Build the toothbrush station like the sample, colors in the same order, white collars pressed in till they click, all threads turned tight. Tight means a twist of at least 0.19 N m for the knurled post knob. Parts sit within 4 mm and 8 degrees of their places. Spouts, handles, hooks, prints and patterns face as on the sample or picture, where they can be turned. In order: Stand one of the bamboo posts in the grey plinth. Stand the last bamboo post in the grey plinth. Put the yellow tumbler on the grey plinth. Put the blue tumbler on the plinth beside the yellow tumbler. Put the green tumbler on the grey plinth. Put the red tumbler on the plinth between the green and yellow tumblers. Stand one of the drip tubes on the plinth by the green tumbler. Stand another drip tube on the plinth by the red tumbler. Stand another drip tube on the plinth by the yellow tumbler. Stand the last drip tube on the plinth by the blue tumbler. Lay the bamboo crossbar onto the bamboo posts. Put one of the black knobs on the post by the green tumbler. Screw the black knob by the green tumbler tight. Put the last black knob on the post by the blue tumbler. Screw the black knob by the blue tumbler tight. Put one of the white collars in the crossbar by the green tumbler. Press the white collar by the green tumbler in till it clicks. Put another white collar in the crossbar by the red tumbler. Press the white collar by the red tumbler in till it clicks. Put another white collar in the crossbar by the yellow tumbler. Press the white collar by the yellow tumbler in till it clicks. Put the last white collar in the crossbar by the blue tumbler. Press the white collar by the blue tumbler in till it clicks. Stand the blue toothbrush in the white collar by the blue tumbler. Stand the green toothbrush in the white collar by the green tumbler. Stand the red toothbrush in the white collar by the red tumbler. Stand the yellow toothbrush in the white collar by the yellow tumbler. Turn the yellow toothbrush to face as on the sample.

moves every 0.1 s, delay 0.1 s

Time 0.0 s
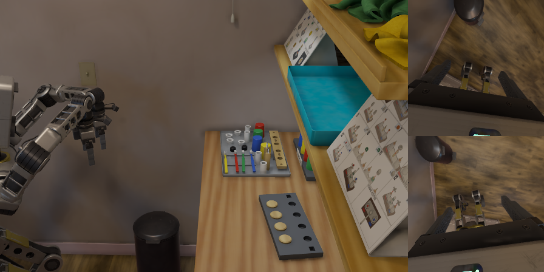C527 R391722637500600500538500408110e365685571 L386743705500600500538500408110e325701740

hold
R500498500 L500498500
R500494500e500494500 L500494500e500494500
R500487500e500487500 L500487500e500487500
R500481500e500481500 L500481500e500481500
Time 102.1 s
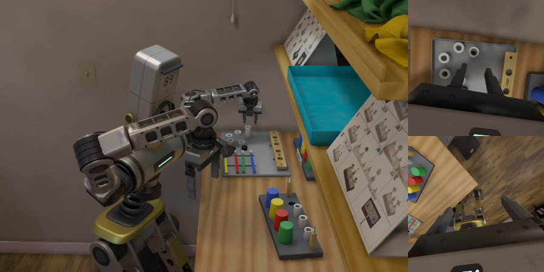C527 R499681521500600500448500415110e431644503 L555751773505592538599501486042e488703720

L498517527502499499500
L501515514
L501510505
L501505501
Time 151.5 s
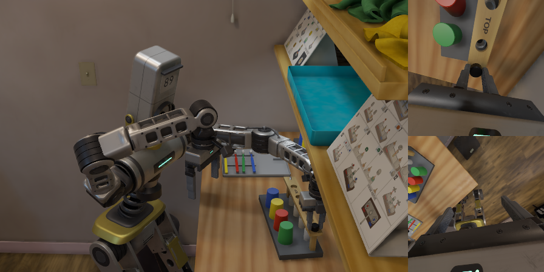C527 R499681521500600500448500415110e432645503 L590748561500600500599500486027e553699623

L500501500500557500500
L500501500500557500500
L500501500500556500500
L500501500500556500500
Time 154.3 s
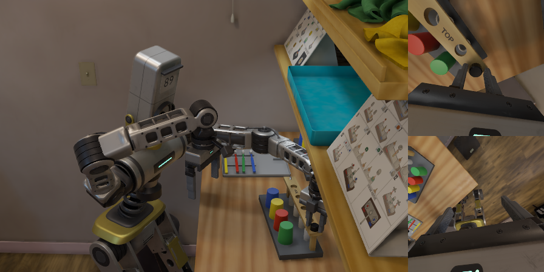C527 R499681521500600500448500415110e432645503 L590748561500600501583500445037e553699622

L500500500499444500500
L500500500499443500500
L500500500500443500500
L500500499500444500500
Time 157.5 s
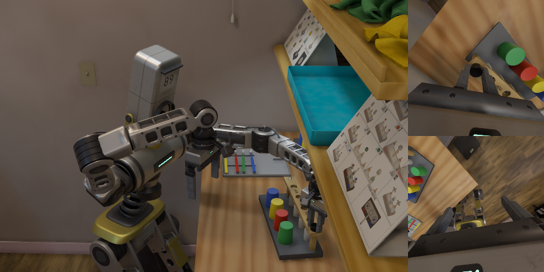C527 R499681521500600500448500415110e432644502 L590748561500600500459500591027e553698623

L500500500500554500500
L500500500500555500500
L500500500500555500500
L500500500500554500500
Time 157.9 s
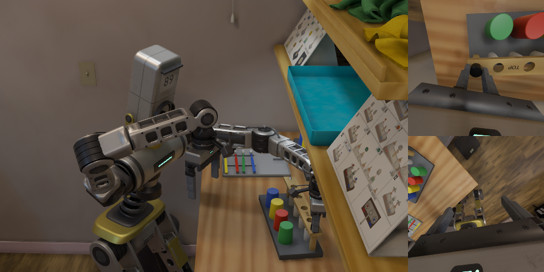C527 R499681521500600500448500415110e432644502 L590748561500600500537500593027e553698623

L500500500500554500500
L500500500500554500500
L500500500500554500500
L500500500500554500500
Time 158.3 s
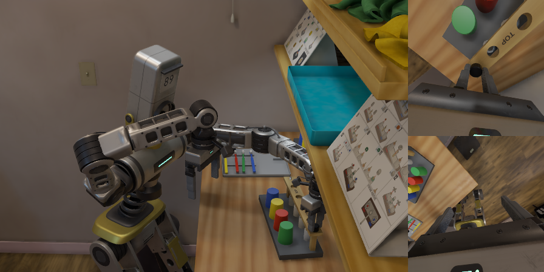C527 R499681521500600500448500415110e432644502 L590748561499600500592501539027e553698623

L500500500500554500500
L500500500500554500500
L500500500500554500500
L500500500500554500500
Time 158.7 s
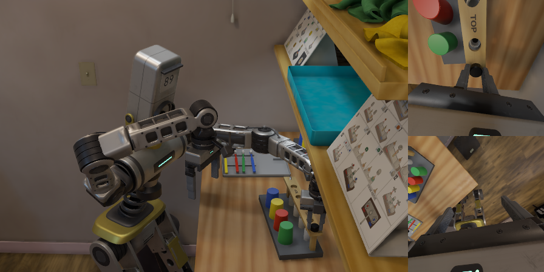C527 R499681521500600500448500415110e432644502 L590749561499600500593501462027e553698622

L500500500500554500500
L500500500500554500500
L500500500500554500500
L500500500500553500500
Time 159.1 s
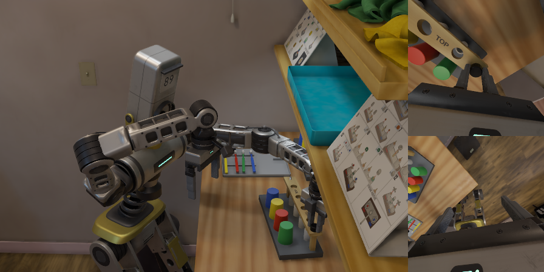C527 R499681521500600500448500415110e432644502 L590749561500600501538501408027e553698622

L500500500499548500500
L500500501499539500500
L500500500500523500500
hold
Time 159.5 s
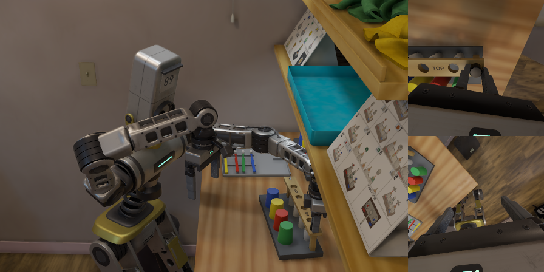C527 R499681521500600500448500415110e432644502 L590749561500600500476500403027e553698623

hold
hold
L500500501500508500500
L500500501500518500500
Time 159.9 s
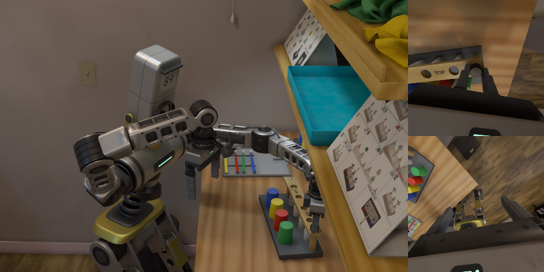C527 R499681521500600500448500415110e432644502 L590749561500600500472500404027e553698623

L500500500500527500500
L500500500500533500500
L500500500500532500500
L500500501500527500500
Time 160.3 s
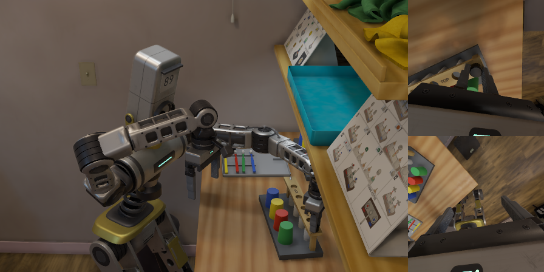C527 R499681521500600500448500415110e432644502 L590749561500600500436500423027e553698623

L500500500500517500500
hold
hold
hold
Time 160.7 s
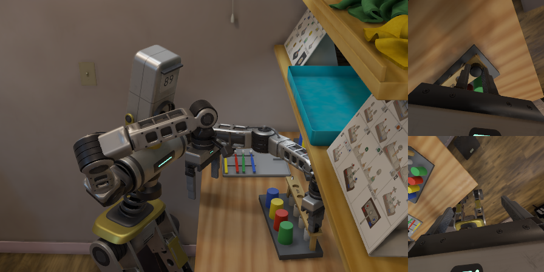C527 R499681521500600500448500415110e432644502 L590749561500600500423500437027e553698623

L500500500500490500510
L500500500500477500500
L500500500500464500500
L500500501500455500500
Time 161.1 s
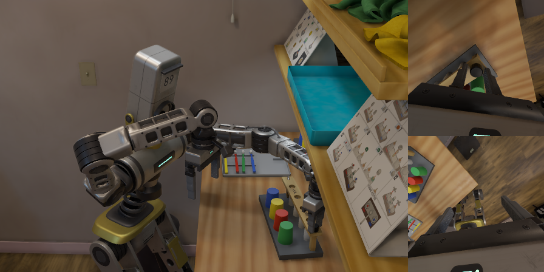C527 R499681521500600500448500415110e432644502 L590749561500600500439500421037e553698623

L500500501500451500500
L500500500500450500500
L500500499500449500500
L500500500500449500500
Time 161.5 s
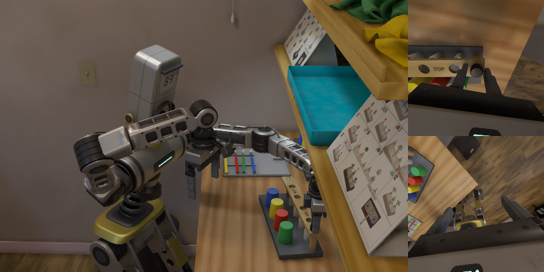C527 R499681521500600500448500415110e432644502 L590749561500600500506500400037e553698623

L500500500500450500500
L500500500500450500500
L500500500500450501500
L500500500500450501500
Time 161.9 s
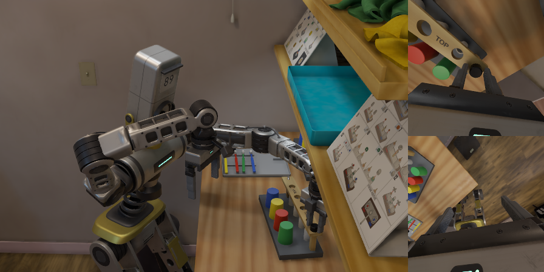C527 R499681521500600500448500415110e432644502 L590749561500600500572500430037e553698623

L500500500500449500500
L500500500500449500500
L500500500500450500500
L500500500500451500500
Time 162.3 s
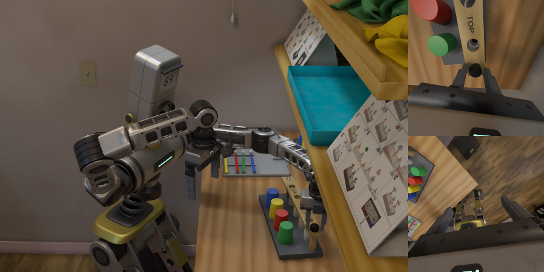C527 R499681521500600500448500415110e432644502 L590749561499600500600501497037e553699623

L500500500500456500500
L500499500500463500500
L500500500500478500500
hold
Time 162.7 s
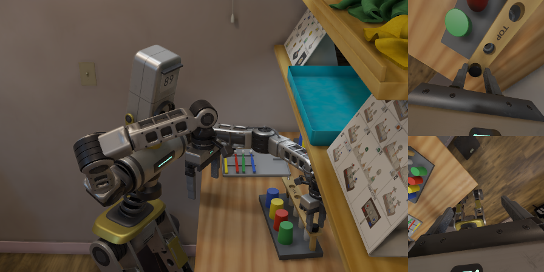C527 R499681521500600500448500415110e432644502 L590748561500600500585501553037e553699623

L500500500
hold
L500500500500502500486
L500500500500511500500
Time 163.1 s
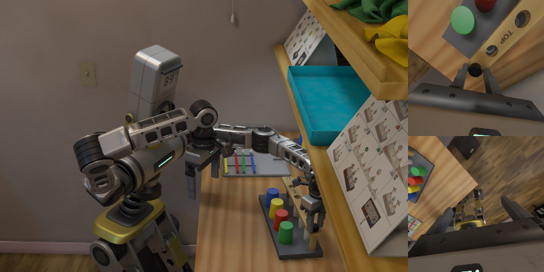C527 R499681521500600500448500415110e432644502 L590749561500600499583501555036e553699623

L500500500500522500500
L500500500500534500500
L500500500500542500494
L500500500500542500500
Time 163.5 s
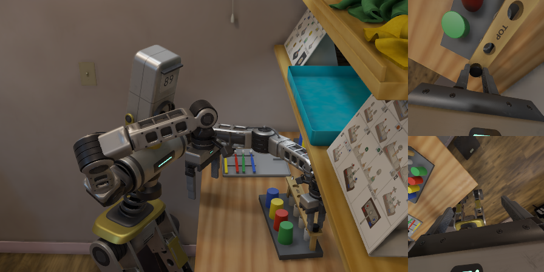C527 R499681521500600500448500415110e432644502 L590749561499600499598501522027e553699623

L500501500500536500500
L500501500500522500500
hold
L500501500500503500500
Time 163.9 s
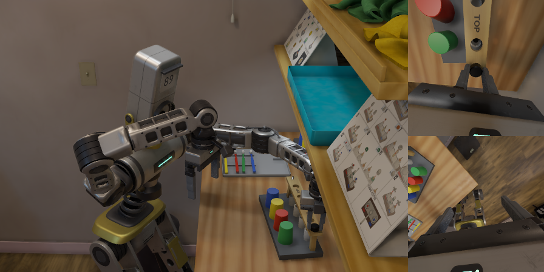C527 R499681521500600500448500415110e432644502 L590749561499600500598501482027e553698623

hold
L500500500500502500515
hold
hold
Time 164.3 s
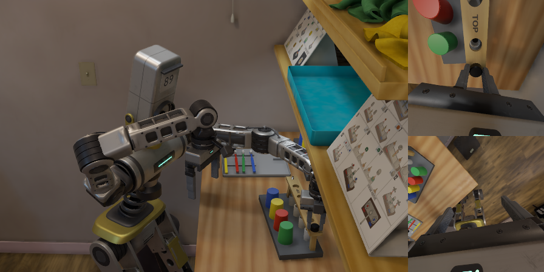C527 R499681521500600500448500415110e432644502 L590749561499600500598501481042e553698623

hold
L500499500
L501495502
L502490504
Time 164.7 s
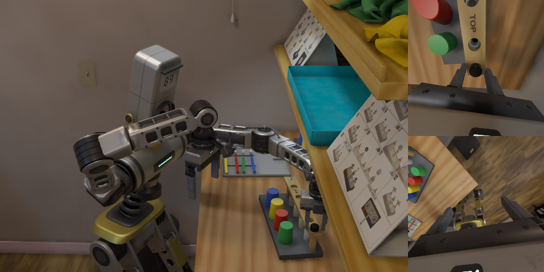C527 R499681521500600500448500415110e432644502 L590748561499600500598501480042e553698623

L505488509
L508490514
L512493520
L514495524
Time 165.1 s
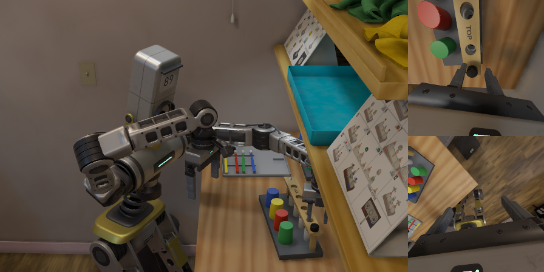C527 R499681521500600500448500415110e432644502 L595743568499600500598501480042e554696626

L515499527
L516503529
L520507535
L523510541
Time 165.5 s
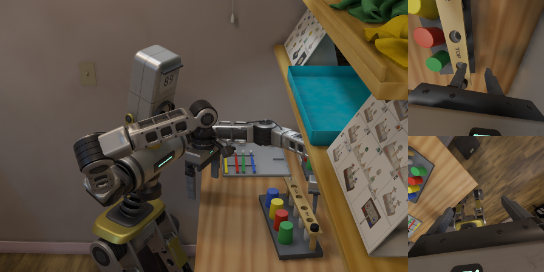C527 R499681521500600500448500415110e432644502 L601744579499600500598501480042e556697634

L521511539
L517509532
L511506522
L507503513
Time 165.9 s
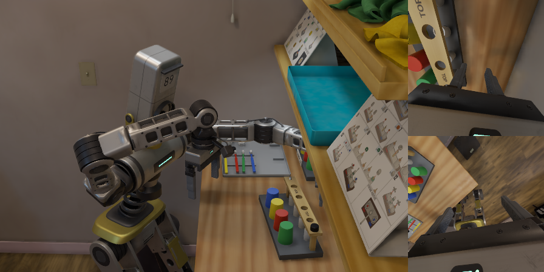C527 R499681521500600500448500415110e432644502 L609748592499600500598501480042e557698641

L503501506
hold
hold
hold
B500500505
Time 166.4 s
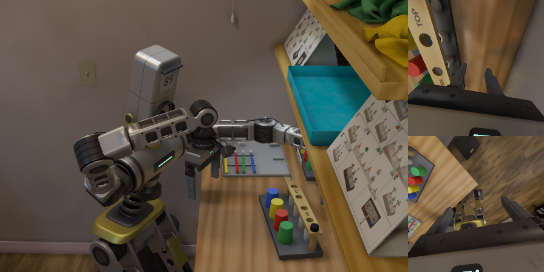C527 R499681521500600500448500415110e432644502 L610748594499600500598501480042e557699642

B500500518
L501500501 B500500536
R501500501 L501501502 B500500551
R501500502 B500500560
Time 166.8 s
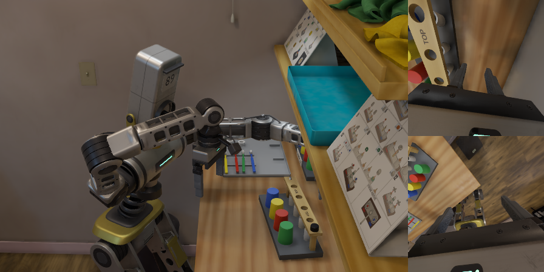C527 R507681527500600500456500410110e441644502 L611748610499600500599501489042e553699652

L500500501 B500500560
B500500551
B500500536
L500500498 B500500518
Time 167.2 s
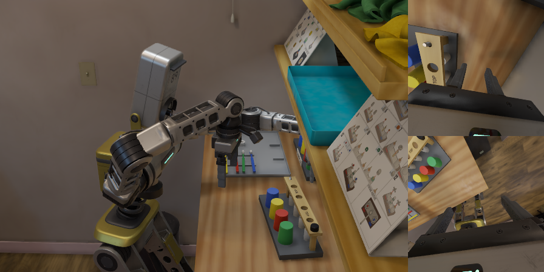C527 R518681538500600500470500405110e457644503 L608749636499600499600501504042e544699669

R500500498
L500500498
hold
hold
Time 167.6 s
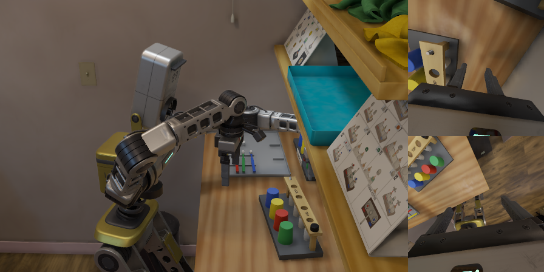C527 R518681538500600500471500404110e458644503 L608749636499600500600501505042e544699669

L500500500
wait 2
L496500506500499500500
L490501514500497500500
L481502526500494500500
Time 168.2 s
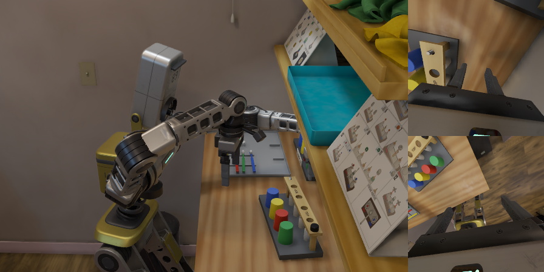C527 R518681538500600500471500404110e458644503 L607749638500600500600501506042e543699673

L473503535500491500500
L467503542500490500500
L465503545500489500500
L465504546500489501500
